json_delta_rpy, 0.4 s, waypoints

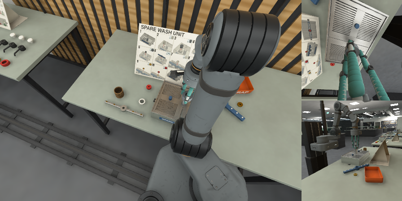R 411 155 971, 0 0 -100, -50 -87 0, 46. Base. Camera 2 192 1579, 46 17 -87, 35 -94 0

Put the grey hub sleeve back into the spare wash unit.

{"arm": {"position": {"x": 0.0, "y": 0.1, "z": -31.4}, "rotation": {"roll": 0.0, "pitch": -0.1, "yaw": 0.0}, "grip": 0.28}, "base": {"forward": 0.0, "left": 0.2, "turn_left": 0.0}}
